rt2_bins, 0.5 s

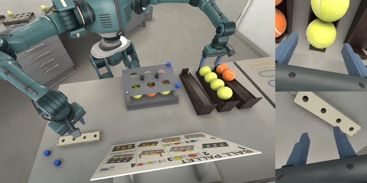R 450 -415 120, -13 -5 -99, 35 -94 0, 44. L 521 349 102, 0 -1 -100, -45 -89 1, 79. Base. Camera 791 -307 626, -53 31 -79, 57 82 -6

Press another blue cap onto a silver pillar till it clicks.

0 112 36 117 120 149 134 153 128 128 128 128 128 128 71 128 128 128
